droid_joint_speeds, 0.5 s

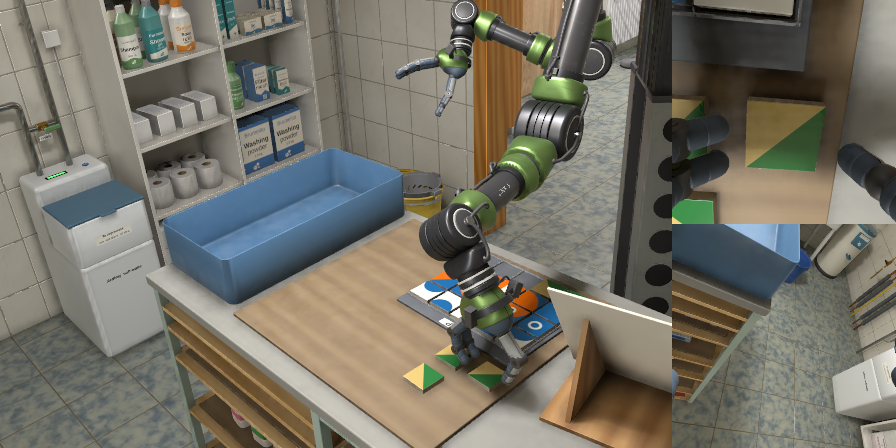R joints 17 -17 129 44 -111 0, 446 -161 196, 73 46 -50, 68 -45 58, 126, tips 0 -75 146, 12 74 147, -12 74 147. L joints 60 24 65 -40 -81 -100, 289 731 33, -2 1 -100, -73 68 2, 62, tips 0 40 139, 12 -39 140, -12 -39 140. Torso joints 784. Base. Camera 306 1659 815, 19 -86 -48, -98 -16 -10

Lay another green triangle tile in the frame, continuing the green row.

[0.00, 0.00, 0.00, 0.00, 0.00, 0.00, 0.00, 0.000, 0.000, 0.000, 0.000, 0.000, 0.000, 0.000, 0.000, 0.000, 0.00, 0.01, -0.04, 0.00, 0.02, 0.02, 0.60, 0.000, -0.017, -0.015, 0.000, 0.016, -0.015, 0.000, 0.016, -0.015, 0.000, 0.000, 0.000, 0.000]
